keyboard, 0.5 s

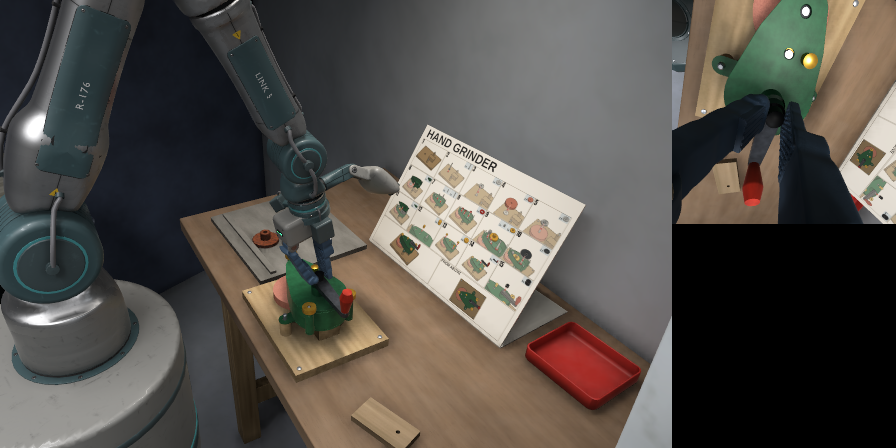R -20 617 815, 15 98 10, 81 -18 55, 16. Base. Camera 759, 0 54 84, 100 -1 0

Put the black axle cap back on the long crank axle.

> f11 x6
